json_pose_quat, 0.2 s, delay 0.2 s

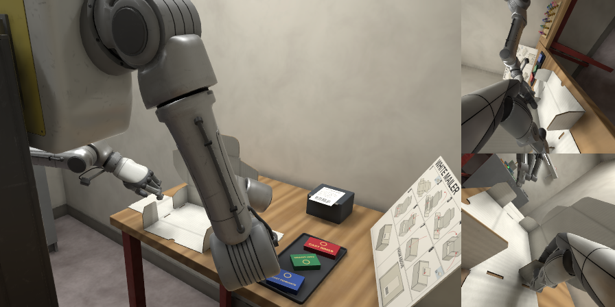R 524 -95 39, 44 18 -88, 32 88 34, 0, tips 19 44 121, 19 59 125, 7 48 67, -11 47 60. L 397 111 95, 56 -11 -82, 0 99 -14, 27, tips 15 -21 123, 17 -80 124, 7 -47 80, -11 -44 71. Base. Camera -362 -635 618, 80 49 -34, 53 -85 1
{"right": {"position": [0.524, -0.095, 0.039], "rotation": [0.201, 0.199, 0.949, 0.138], "gripper": 0.000, "thumb": [0.019, 0.044, 0.121], "index": [0.019, 0.059, 0.125], "middle": [0.007, 0.048, 0.067], "ring": [-0.011, 0.047, 0.060]}, "left": {"position": [0.397, 0.111, 0.095], "rotation": [0.290, -0.019, 0.955, -0.066], "gripper": 0.027, "thumb": [0.015, -0.021, 0.123], "index": [0.017, -0.080, 0.124], "middle": [0.007, -0.047, 0.080], "ring": [-0.011, -0.044, 0.071]}, "base": [0.000, 0.000, 0.000]}

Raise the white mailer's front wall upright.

{"right": {"position": [0.524, -0.093, 0.031], "rotation": [0.197, 0.197, 0.951, 0.138], "gripper": 0.001, "thumb": [0.021, 0.065, 0.113], "index": [0.024, 0.036, 0.108]}, "left": {"position": [0.387, 0.121, 0.094], "rotation": [0.326, -0.019, 0.943, -0.065], "index": [0.016, -0.080, 0.124]}}
